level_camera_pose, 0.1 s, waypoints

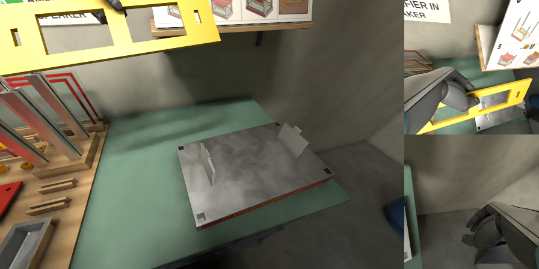R 455 192 226, 0 100 0, 65 0 76, 18, tips 15 31 124, 21 64 126, 4 63 125. L -141 19 313, 78 58 -25, 30 -69 -65, 1, tips 16 -38 124, 21 -53 125, 5 -54 125. Base. Head 0 45. Camera 403, 0 70 71, 100 0 0
R614548307500600500565500576018t500500500i500500500m500500500 L465505328578558475530431435001t500500500i500500500m500500500 B500500500 E500500

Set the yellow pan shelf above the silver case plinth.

R614548307500600500565499576018t500501500m500499500 L484522324581546465523418447000t503479491i499513494m500507497 E501500
